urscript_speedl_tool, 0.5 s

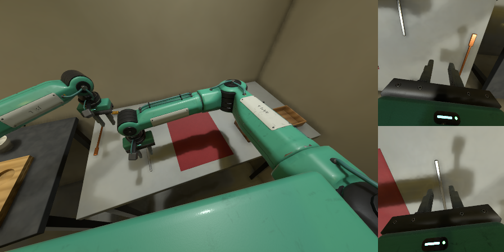R -197 524 273, 0 100 -2, -93 0 -36, 37. L -381 447 392, 0 100 0, -97 0 -24, 35. Base. Head -13 50. Camera 583, 0 77 64, 100 0 0

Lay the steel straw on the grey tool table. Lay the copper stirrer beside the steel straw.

speedl(in_tool([0.001, 0.000, 0.001, 0.00, 0.00, 0.00]), a=5) # right
rq_move(168) # right
speedl(in_tool([0.015, 0.187, 0.122, 0.00, 0.00, -0.01]), a=5) # left
rq_move(174) # left
set_base([0.000, 0.000, 0.000])
set_head([0.00, 0.00])
